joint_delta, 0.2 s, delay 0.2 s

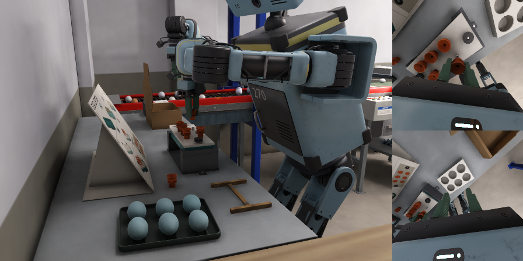R joints 136 77 -88 126 -69 108 -95, 343 -359 272, 0 0 -100, -54 -84 0, 39. L joints 115 -4 -87 98 94 -92 49, 347 -104 158, 0 1 -100, -79 -61 0, 28. Torso joints 453. Base. Camera 643 988 404, -26 -93 -27, -96 28 -2

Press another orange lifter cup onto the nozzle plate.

L498501498501497502498472 B500500500
